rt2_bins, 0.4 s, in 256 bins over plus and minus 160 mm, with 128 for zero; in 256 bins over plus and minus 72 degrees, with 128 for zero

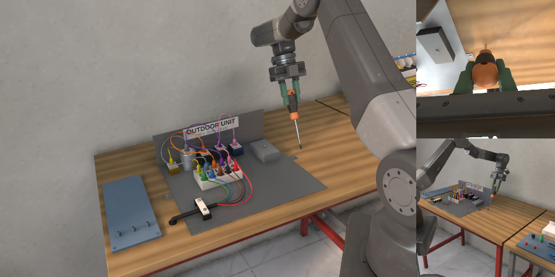R 394 -510 934, -23 23 -94, -72 -70 0, 32. Base. Camera 168 496 1333, 43 -78 -46, -89 -44 -10

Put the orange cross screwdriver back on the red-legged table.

0 149 107 106 122 122 128 188 128 128 128
